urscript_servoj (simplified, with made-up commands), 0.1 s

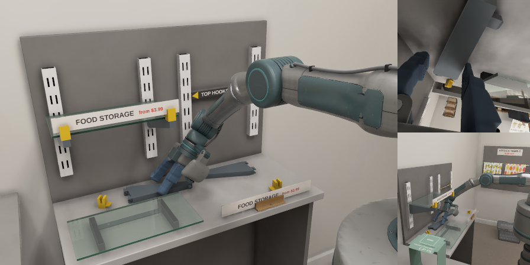R joints -26 86 42 47 61 -115, 628 463 23, -25 59 -77, -92 -39 0, 68. Torso joints 257. Base. Camera -379 381 602, 93 -3 -36, -5 -100 -2
servoj([-0.4471, 1.4996, 0.7249, 0.8260, 1.0588, -2.0021])
rq_move(62)
set_torso([0.257])
set_base([0.000, 0.000, 0.0000])

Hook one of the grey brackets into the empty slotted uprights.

servoj([-0.4463, 1.5025, 0.7224, 0.8267, 1.0580, -2.0028])
